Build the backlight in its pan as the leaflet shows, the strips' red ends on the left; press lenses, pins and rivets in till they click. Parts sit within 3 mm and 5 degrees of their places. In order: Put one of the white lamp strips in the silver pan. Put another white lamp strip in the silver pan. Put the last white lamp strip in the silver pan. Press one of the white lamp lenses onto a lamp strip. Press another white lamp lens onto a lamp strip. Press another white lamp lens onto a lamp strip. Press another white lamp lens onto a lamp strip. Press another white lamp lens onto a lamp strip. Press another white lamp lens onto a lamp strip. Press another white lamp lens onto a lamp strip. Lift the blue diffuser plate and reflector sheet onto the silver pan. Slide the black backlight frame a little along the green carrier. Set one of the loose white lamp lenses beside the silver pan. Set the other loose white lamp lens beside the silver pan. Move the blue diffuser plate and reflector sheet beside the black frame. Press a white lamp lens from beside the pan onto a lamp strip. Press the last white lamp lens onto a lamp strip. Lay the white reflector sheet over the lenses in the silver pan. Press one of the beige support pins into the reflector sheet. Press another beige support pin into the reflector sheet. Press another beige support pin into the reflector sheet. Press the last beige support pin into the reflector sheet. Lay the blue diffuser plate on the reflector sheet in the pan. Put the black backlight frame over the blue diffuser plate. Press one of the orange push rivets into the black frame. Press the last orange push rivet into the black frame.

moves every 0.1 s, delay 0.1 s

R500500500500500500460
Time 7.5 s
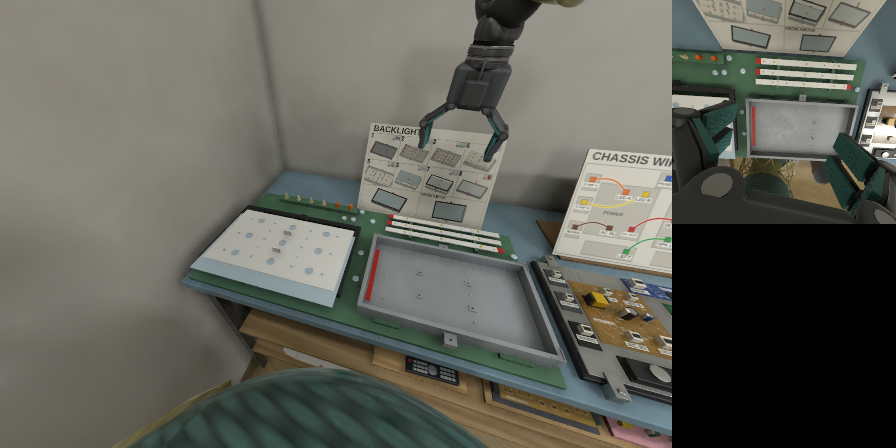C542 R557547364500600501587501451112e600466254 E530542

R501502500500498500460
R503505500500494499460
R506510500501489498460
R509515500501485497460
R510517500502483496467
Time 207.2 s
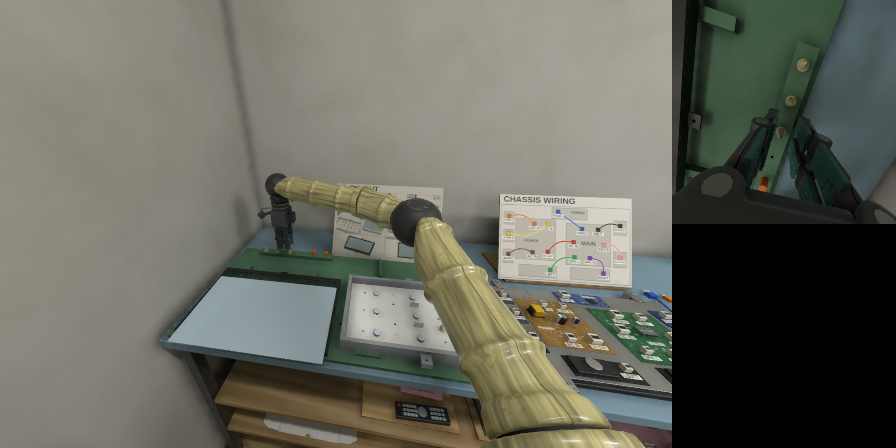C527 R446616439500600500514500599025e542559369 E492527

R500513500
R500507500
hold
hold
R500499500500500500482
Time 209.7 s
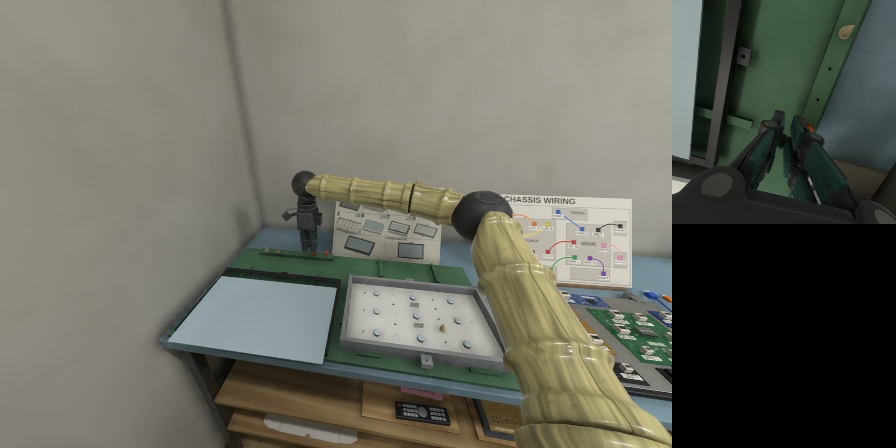C527 R474609422500600501514499599011e577553365 E492527

R548500471e552501483
R547500470e550501481
R548500470e550501478
R549500471e549502476
R549500471e548504474
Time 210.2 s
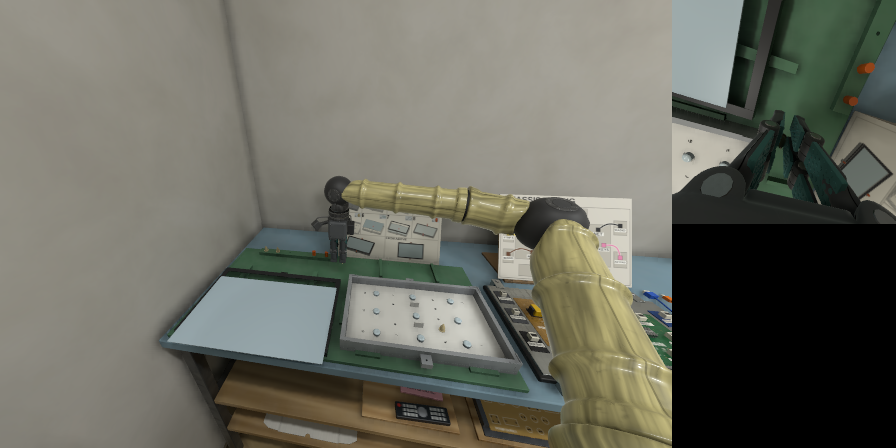C527 R501609406500600501514499599011e606552355 E492527

R548500471e546504472
R548500471e545505470
R548499471e545506467
R547499471e543506465
R547500472e542508463
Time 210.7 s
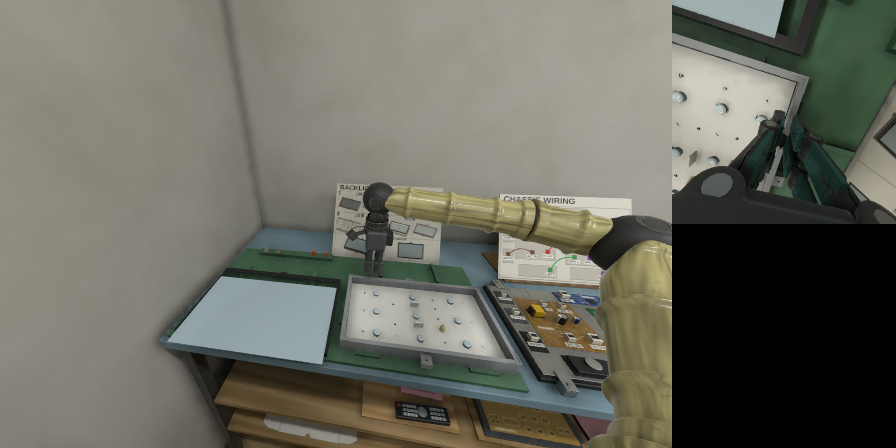C527 R527609391500600501514499599011e632555338 E492527

R548500471e540510461
R549500471e539510458
R548500471e538513456
R547500471
R544504473
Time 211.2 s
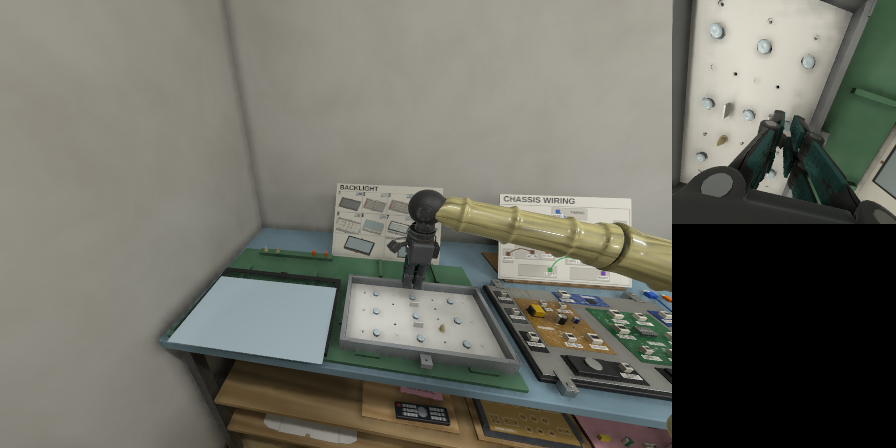C527 R553609375500600501514499599011e654561316 E492527

R530516482
R515526491
R504522497
R501511499
R500504499
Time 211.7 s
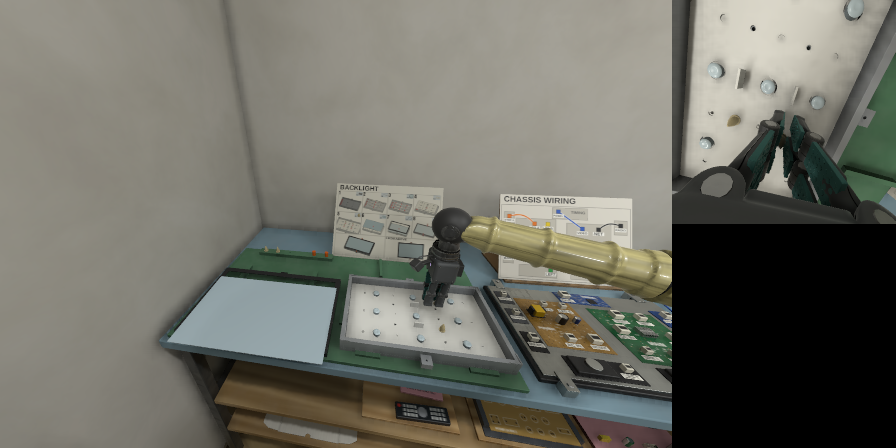C527 R565618368500600500514500599011e664567302 E492527

hold
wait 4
R499499500
hold
R500499499
R500499499
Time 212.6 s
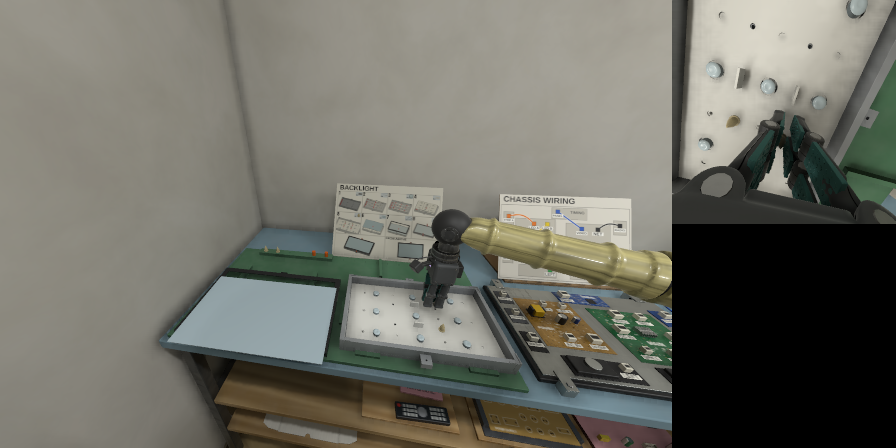C527 R565618369500600500514500599011e664567302 E492527

hold
hold
R499501500
R499502500
R500503500
R500504500
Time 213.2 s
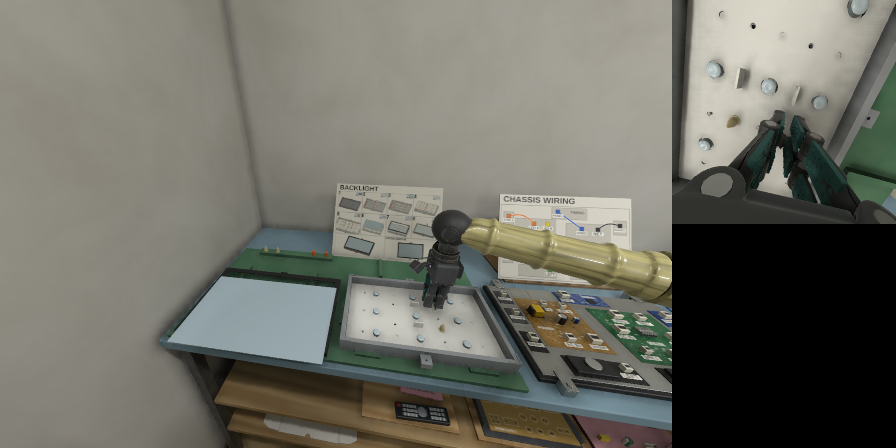C527 R565619368500600500514500599011e664567302 E492527

R499505500
R499505500
R499506500
R499506500
R499507500
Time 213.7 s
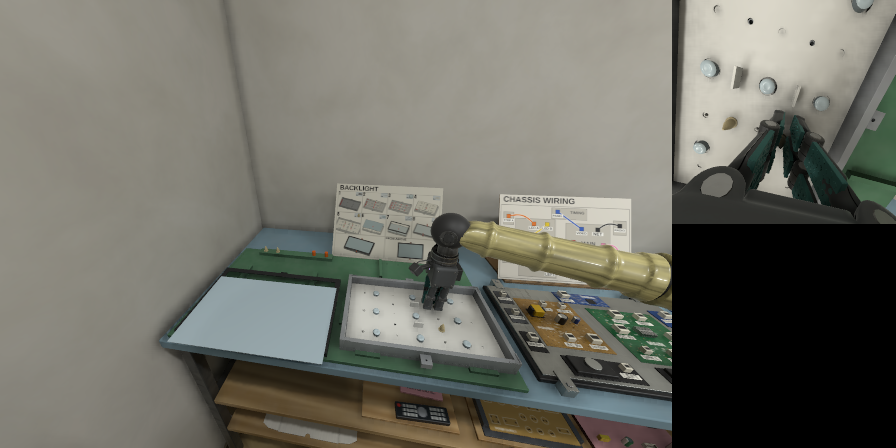C527 R565621369501600500514500599011e664567302 E492527

R499508500500500501500
R499509500
R500509500e501507499
R499508500
R500500501500500500500
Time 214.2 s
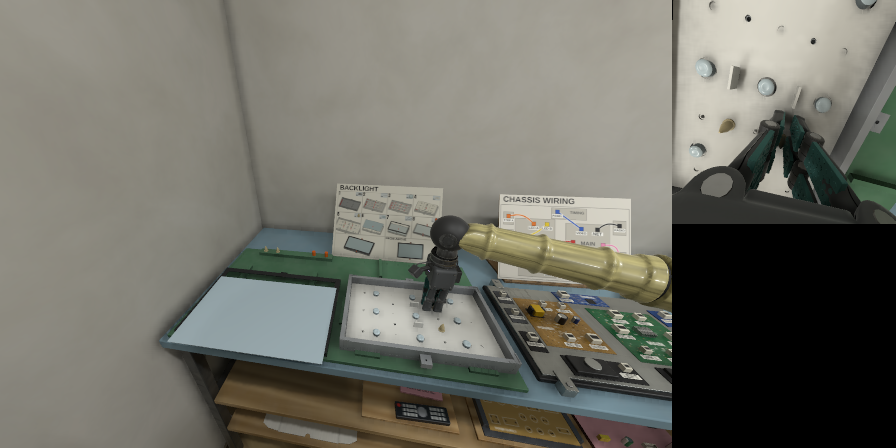C527 R565622369501600500514500599011e664568302 E492527

R499500500
hold
hold
hold
hold
R499500500500500501511
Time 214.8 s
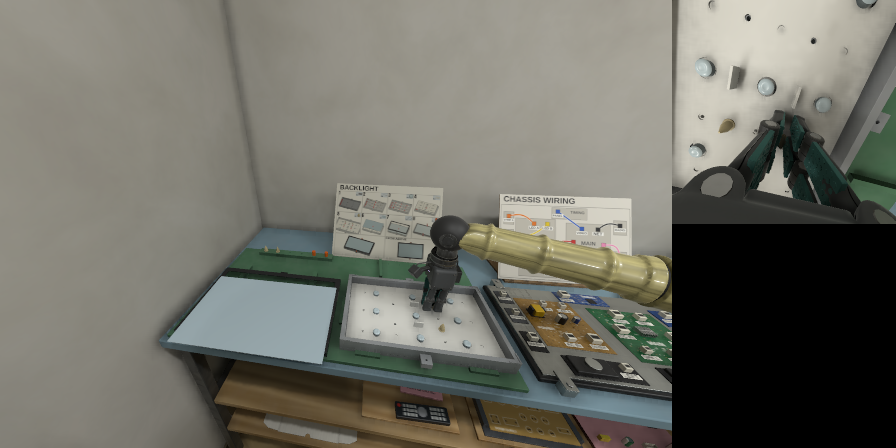C527 R565622369501600500514499599011e664569302 E492527

hold
hold
hold
hold
R500494499
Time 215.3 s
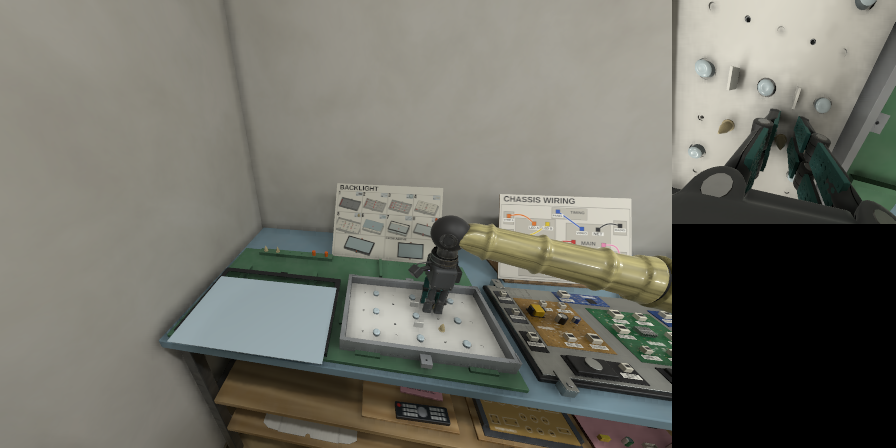C527 R565622369500600500514500599022e664569302 E492527

R499484499
R493477503500500500503
R484474509
R472480516
R461491522
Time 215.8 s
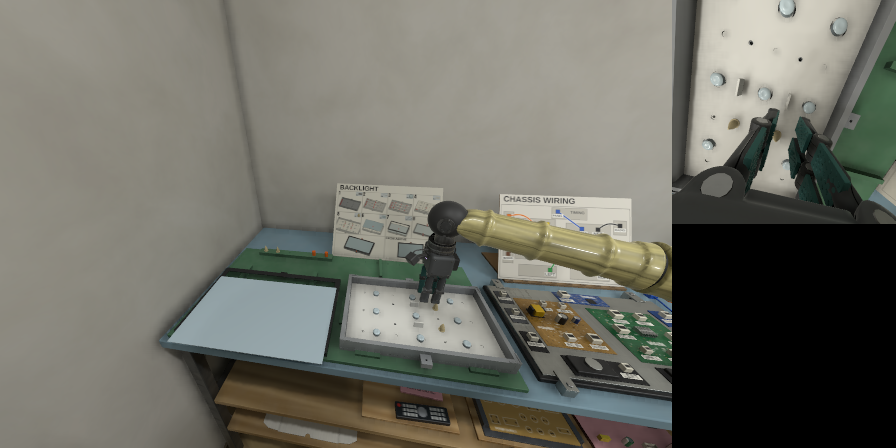C527 R560612371500600500514500599025e662565305 E492527

R454499525e466487545
R453501525e464491544
R454502525e464490540
R454501525e462491538
R453501526e460493537
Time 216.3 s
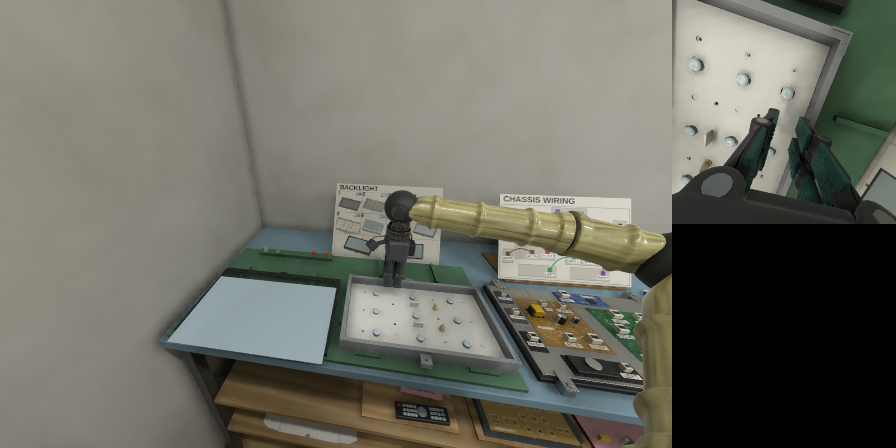C527 R536612385500600500514500599025e644558328 E492527

R453501526e459494535
R453501525e459495532
R454501525e458497530
R454501526e457497528
R454501526e456497526
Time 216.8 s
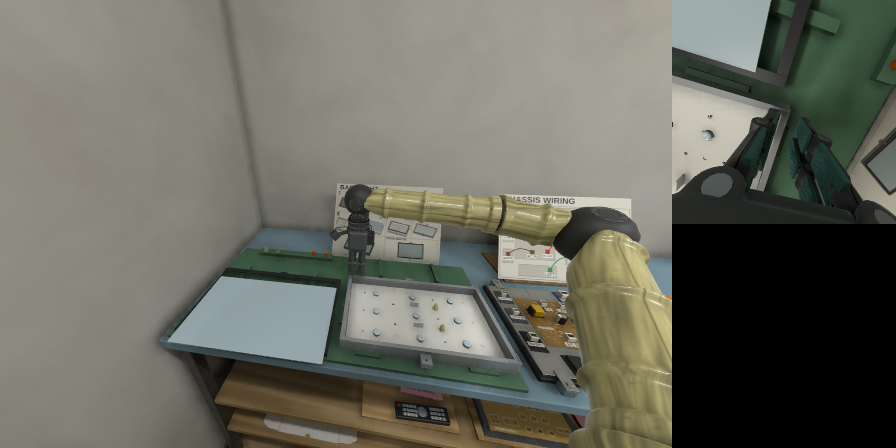C527 R510612399500600499514501599025e621554347 E492527

R454501525e455498524
R453501525e454499522
R453501525e453500520
R454501526e452500518
R454502526e452502516
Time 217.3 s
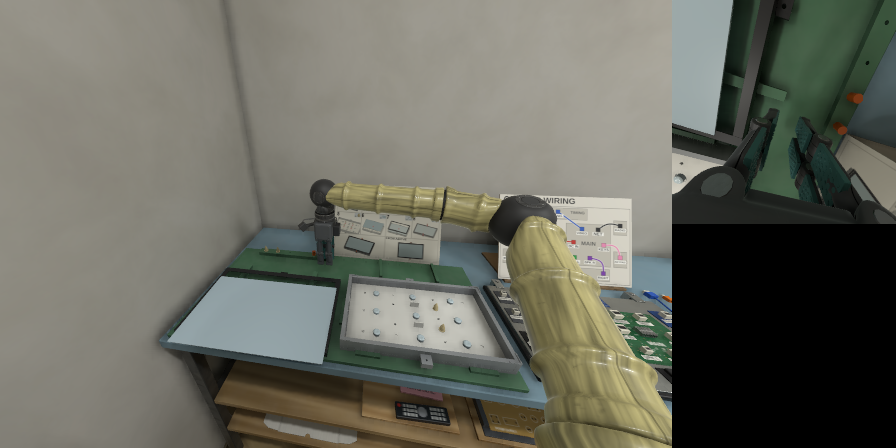C527 R484612413500600499514501599025e595553360 E492527

R454502525e451502514
R454501526e449503512
R453500526501500501500e448504510
R453501526e446505508
R454502526e444506506
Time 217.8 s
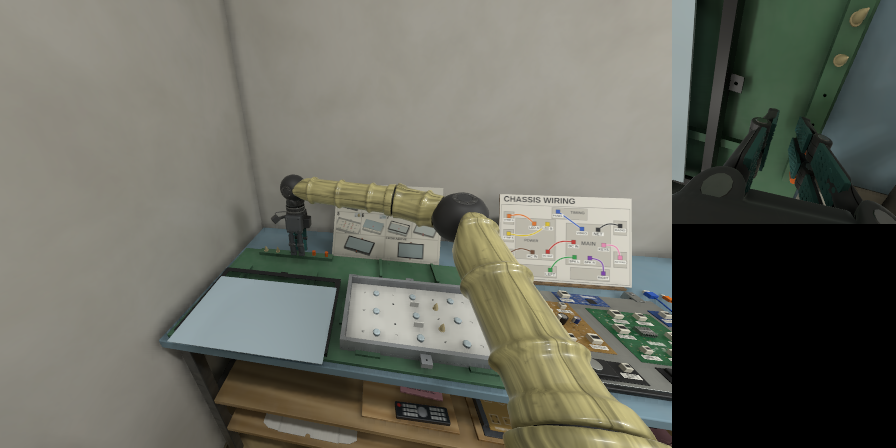C527 R459613426500600498514502599025e566555367 E492527

R454501526e442507503
R455500526e440507500
R462501521e449506497
R472501516e461505496
R485500510
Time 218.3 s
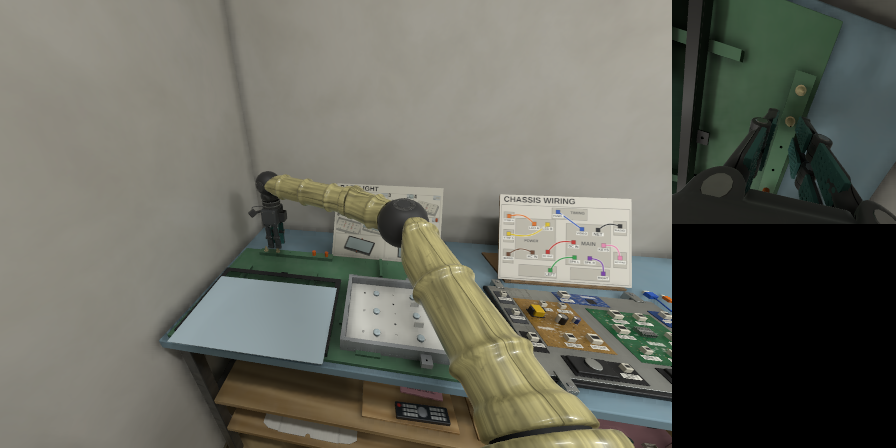C527 R436614439500600498514502599025e534558368 E492527

R495500504
hold
hold
hold
hold
hold
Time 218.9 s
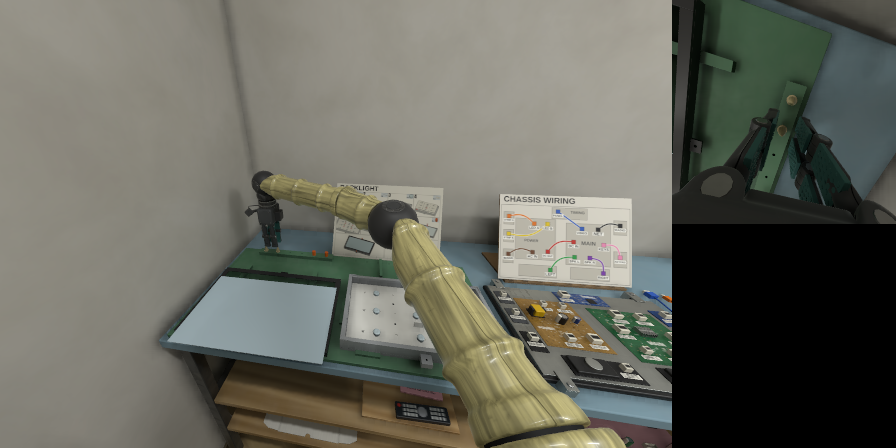C527 R433614441499600499514501599025e528559367 E492527

R501500501
hold
hold
R500501500
R500507500
R500515499500500499500
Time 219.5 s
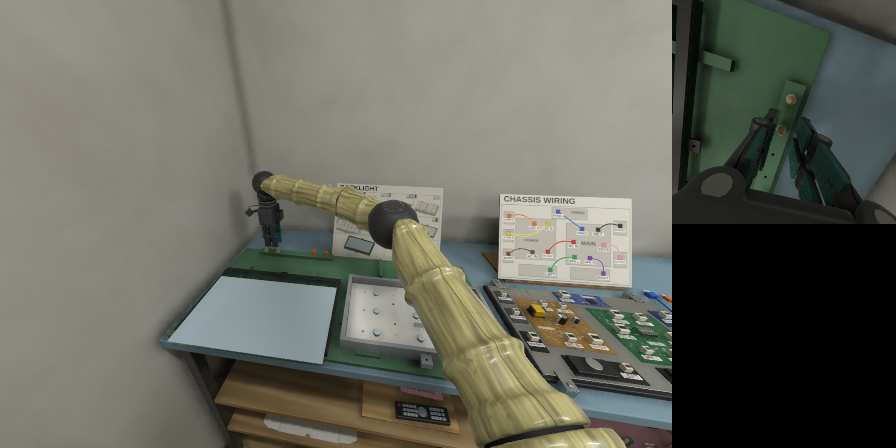C527 R434614441499600500514501599025e528559367 E492527

R500518499
R499516500
R500508500
R500502499
hold
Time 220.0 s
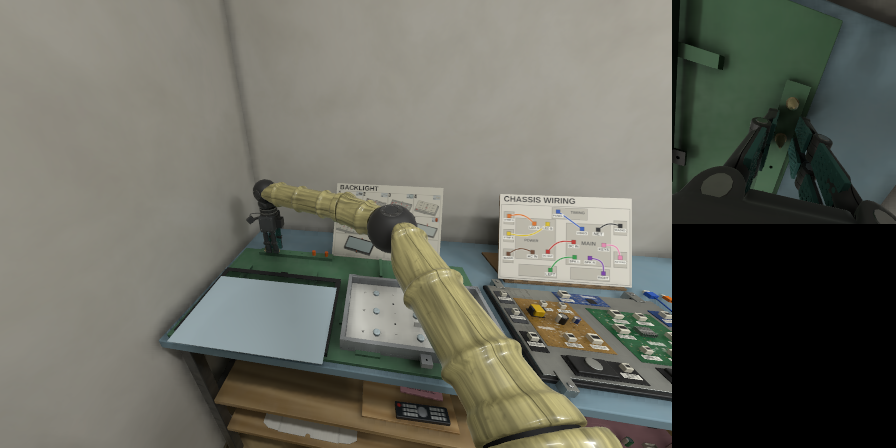C527 R434621441500600499514501599025e528562367 E492527

R500500500500500500482
hold
hold
hold
hold
R499500499500500500495
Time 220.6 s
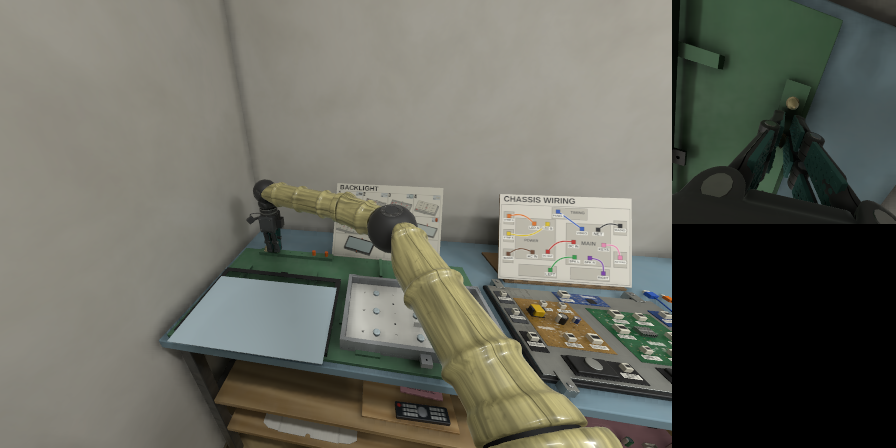C527 R434621441500600499514501599011e528562367 E492527

hold
hold
hold
R500494500e500500500
R500487500e499497500
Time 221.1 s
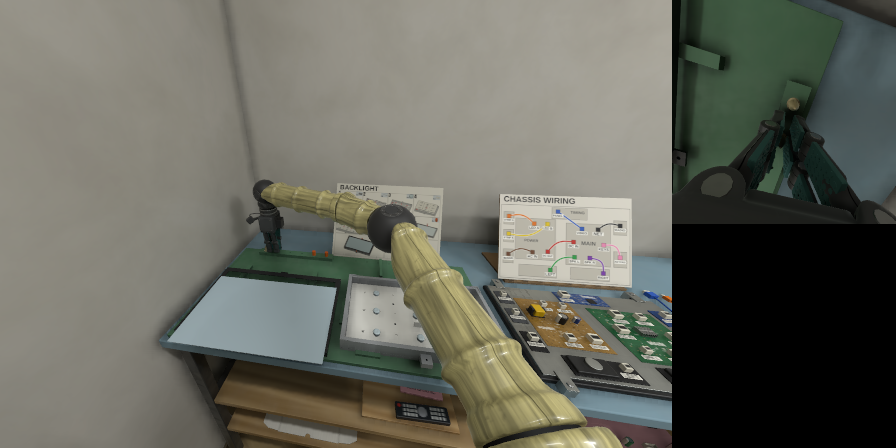C527 R433621441500600499514501599011e528562367 E492527

R501476500e500489498
R504470497e504484498
R517474486e527484501
R530484474e549485503
R539493467e560489502
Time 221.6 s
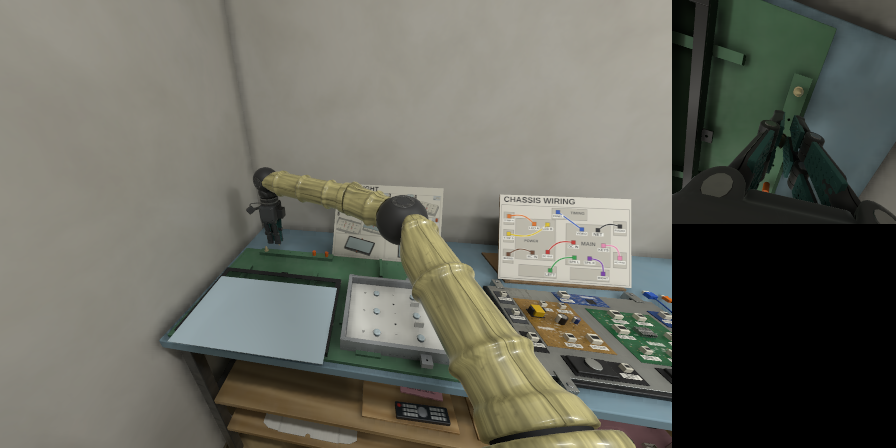C527 R439609437500600500514500599011e534556367 E492527

R541498465e561493499
R541501464e558495497
R541500464e555495494
R541500464e552496492
R540501465e550498490
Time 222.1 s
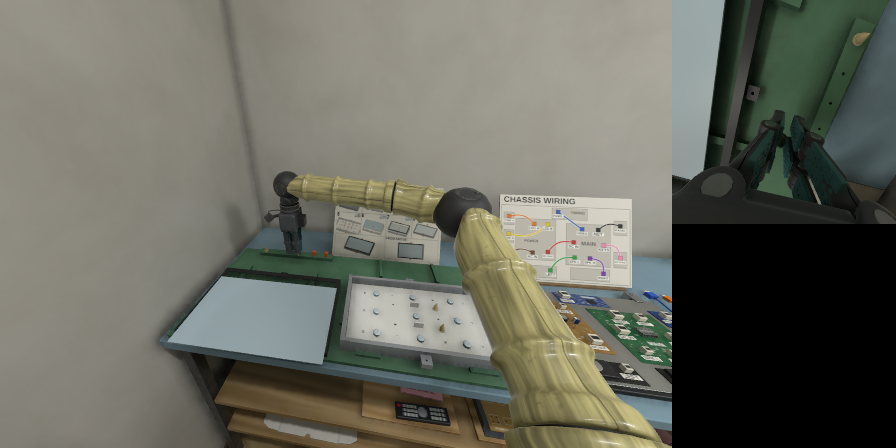C527 R460608418500600501514499599011e566551366 E492527

R541501465e549498488
R541500465e549499486
R540500464e546499485
R540500464e546500483
R540501465e545501481
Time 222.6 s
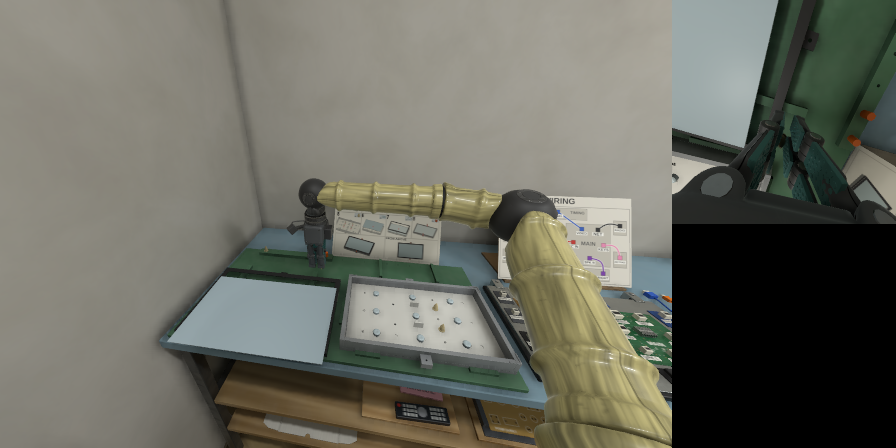C527 R483609398500600501514499599011e593550359 E492527

R541501465e544501479
R541501464e544502477
R540500464499500500500e544503475
R540500464e544504473
R541500465e541505472
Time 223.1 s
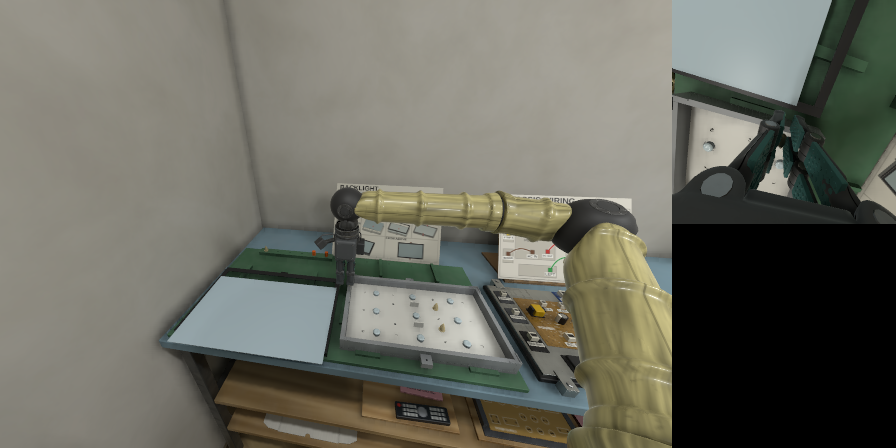C527 R505609379499600501514499599011e618551347 E492527

R540500465e540505470
R540501465e539507468
R540501465e539510466
R538504466
R525515477
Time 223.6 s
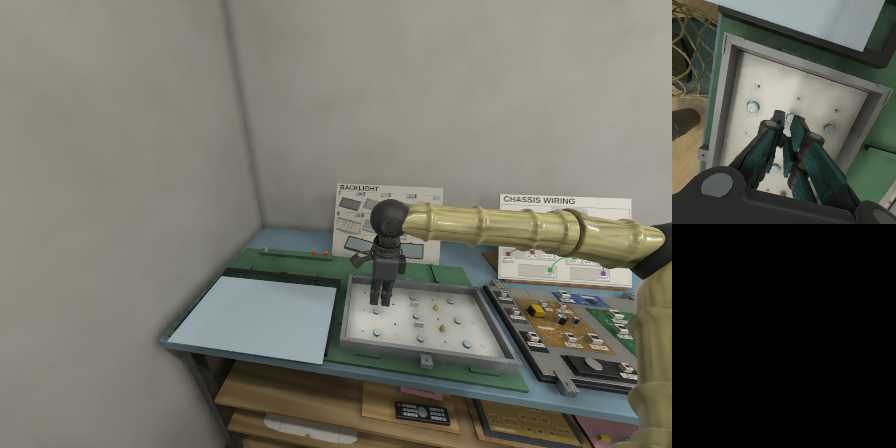C527 R527609360499600501514499599011e641554330 E492527

R511525489
R502522497
R500512499
hold
R500501500
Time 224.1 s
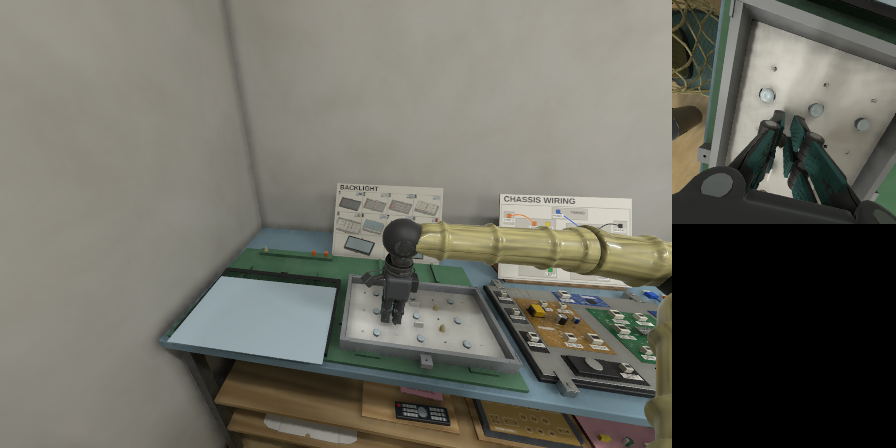C527 R532618356500600500514500599011e647559324 E492527

hold
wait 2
R500500500
R500502501
R500504501
R499505500
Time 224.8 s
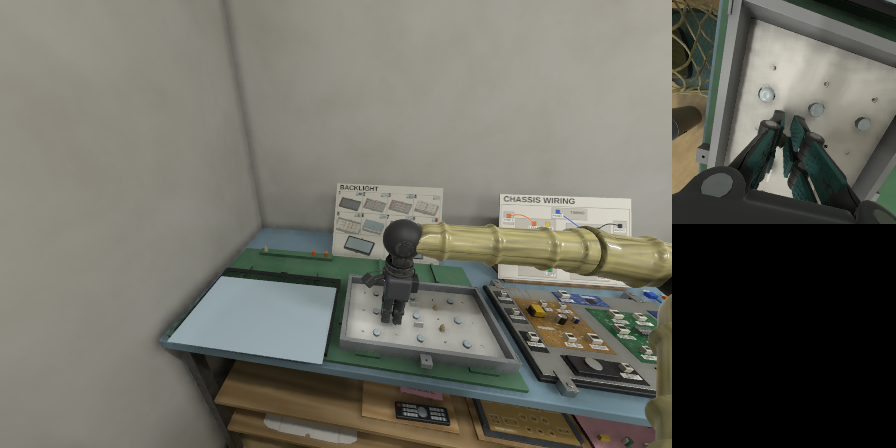C527 R532619356500600500514500599011e648559324 E492527

R499504499e501506501
R499505499
R499507499
R499507500
R499508500
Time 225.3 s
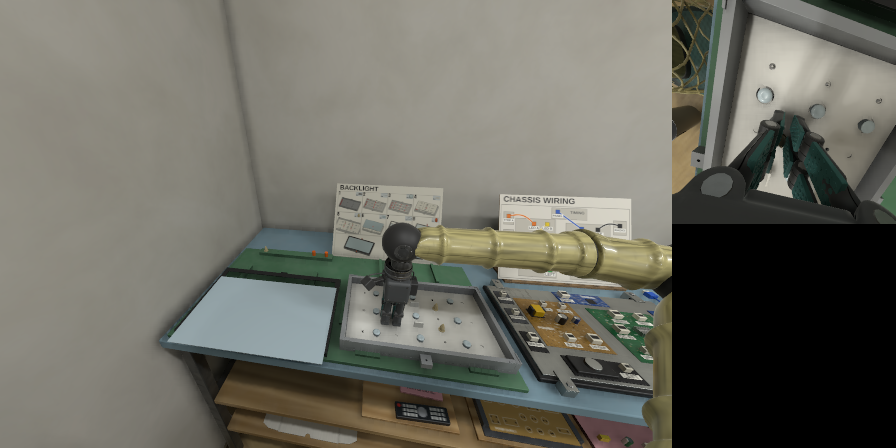C527 R532621356500600500514500599011e648561324 E492527

R500509500
R500509500
R499500500500500500500
hold
R499499500500500501500
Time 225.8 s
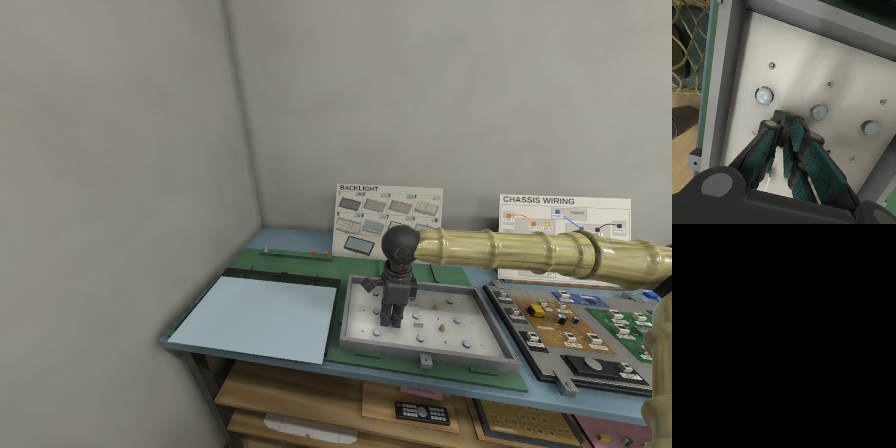C527 R532622356501600500514500599011e647561325 E492527

hold
hold
hold
R499500500500500500511
hold
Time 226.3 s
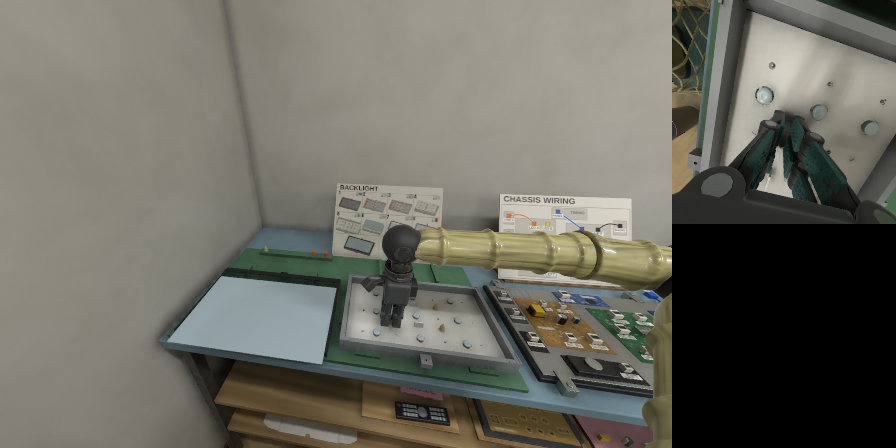C527 R532622356500600500514500599011e648561324 E492527

hold
hold
R500498499
R500490499
R498481501
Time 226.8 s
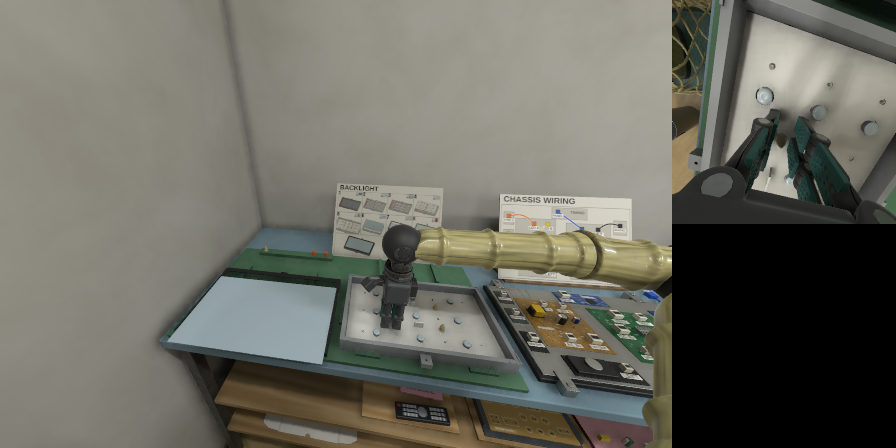C527 R532621356500600500514500599022e648561324 E492527

R490475508500500500503
R479476516e481487518
R468486524e470490529
R461497530e464492534
R458501532e459494535
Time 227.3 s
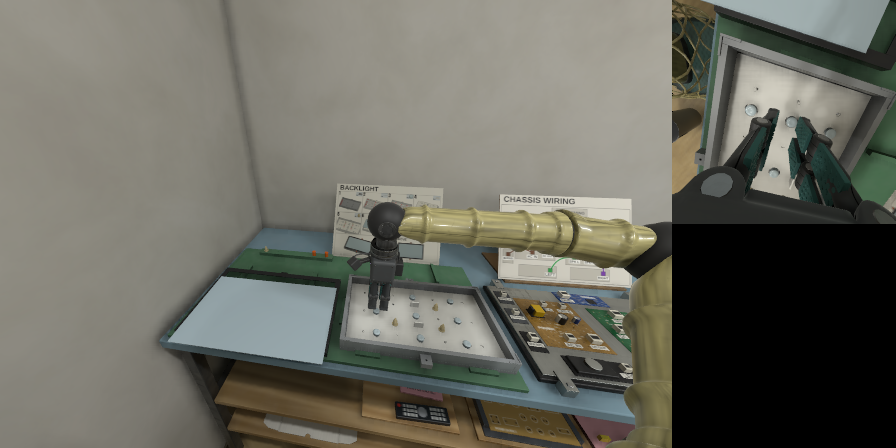C527 R522611364500600500514500599025e640555331 E492527

R457501533
R457501533
R457502533e458497528
R458502533e457500526
R458502533e456500524
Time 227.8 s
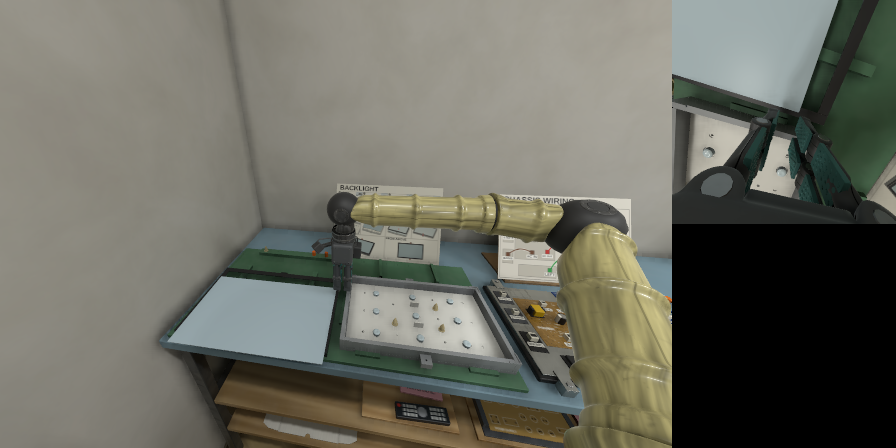C527 R498612382500600499514501599025e616551349 E492527

R458502533e456501522
R457501533e455500520
R457502533e454500518
R458502533e454501516
R458501533e454502514
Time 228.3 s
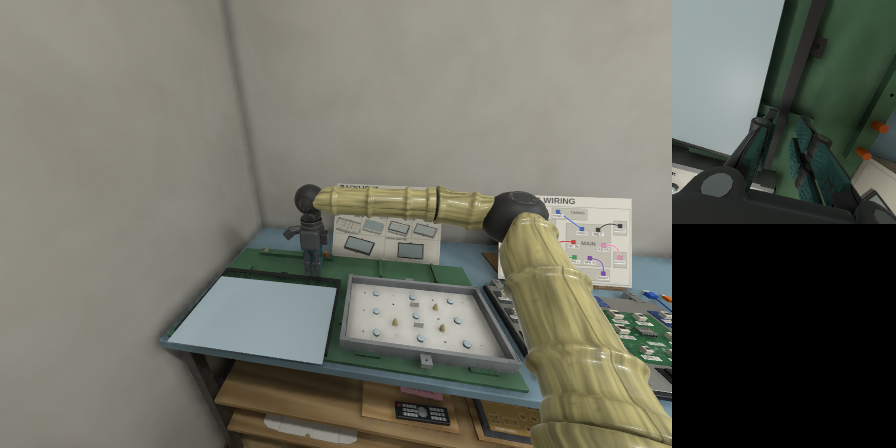C527 R475613400500600499514501599025e591551361 E492527

R458501533e452505513
R458502533e451505511
R457502533e448504509
R457501533e448504506
R458501533e446506504
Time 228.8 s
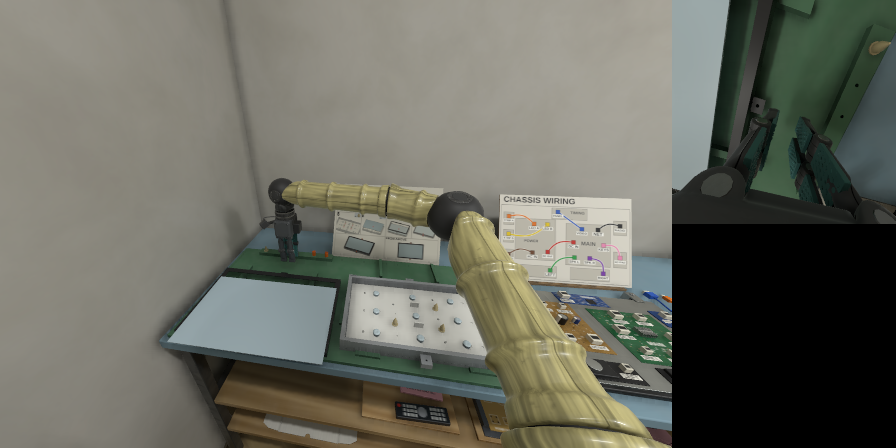C527 R452613418500600498514502599025e563554367 E492527

R458501534e443508502
R457502533e440509499
R458501533e438509495
R460501531502500500500e436510491
R468501525e444509490
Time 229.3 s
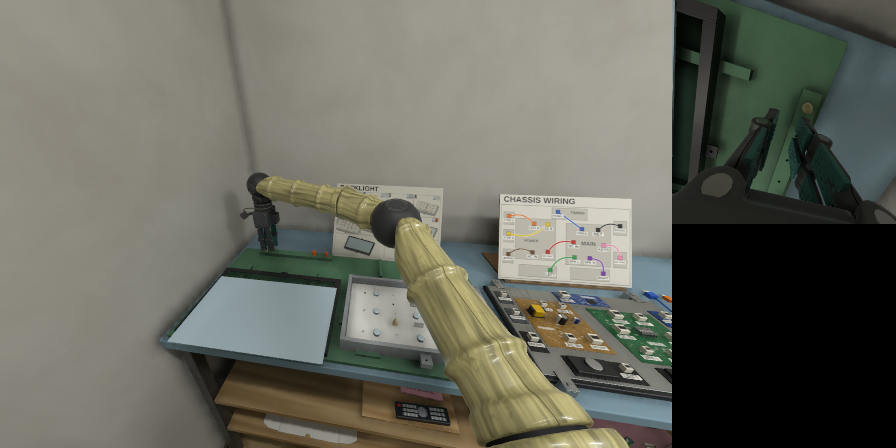C527 R429614436500600498514502599025e530558367 E492527

R478501517
R490499510
R497500504
hold
hold
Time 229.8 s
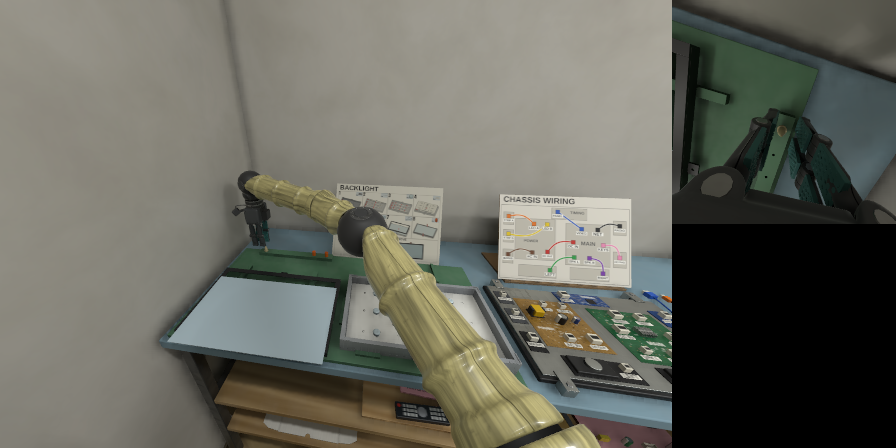C527 R421614442500600499514501599025e510561363 E492527

R501507500
R502515500501500500500
R502518500
R501514500
R499507499
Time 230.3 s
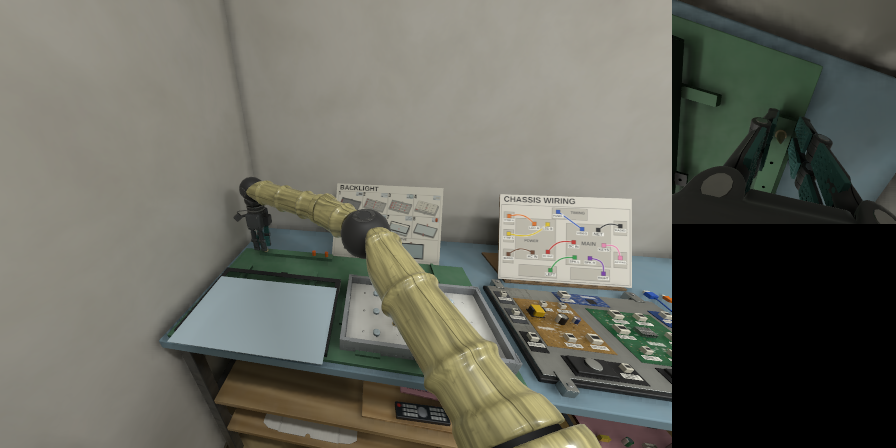C527 R422621442500600500514500599025e512563364 E492527

hold
hold
R501499500500500500482
hold
R500500500
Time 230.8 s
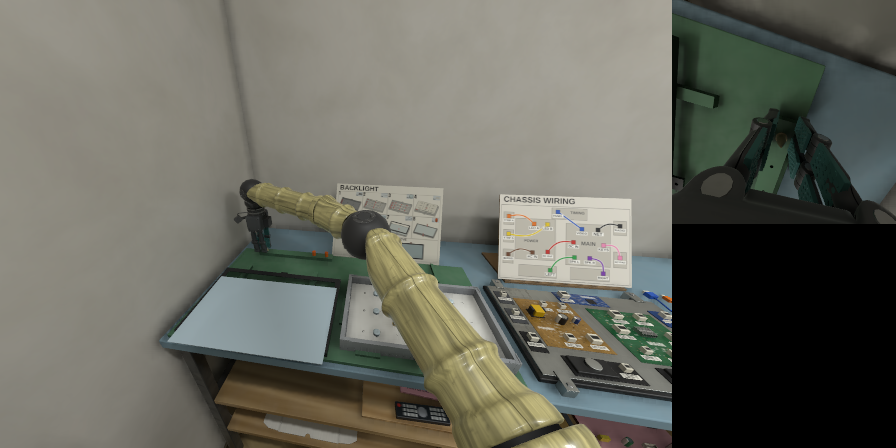C527 R422622442500600500514500599017e513564364 E492527

hold
hold
R500500500500500500495
hold
hold
R500494500
